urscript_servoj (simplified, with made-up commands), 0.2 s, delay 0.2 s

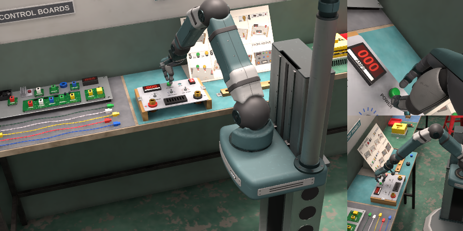R joints 78 37 100 6 -2, 198 -606 82, -1 -2 -100, 22 -97 2, 8, tips 15 30 124, 16 63 125, 6 43 74. Torso joints 587. Base. Camera 537 1176 1117, -16 -81 -56, -97 23 -6
servoj([1.3694, 0.6396, 1.7383, 0.1001, -0.0277])
rq_move(233)
set_thumb([0.015, 0.030, 0.124])
set_index([0.016, 0.063, 0.125])
set_middle([0.006, 0.043, 0.074])
set_torso([0.587])
set_base([0.000, 0.000, 0.0000])

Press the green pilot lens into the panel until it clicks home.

servoj([1.3719, 0.6368, 1.7225, 0.1410, 0.0026])
rq_move(255)
set_thumb([0.016, 0.035, 0.124])
set_index([0.016, 0.058, 0.125])
set_middle([0.006, 0.044, 0.074])
set_base([0.000, 0.000, -0.0002])
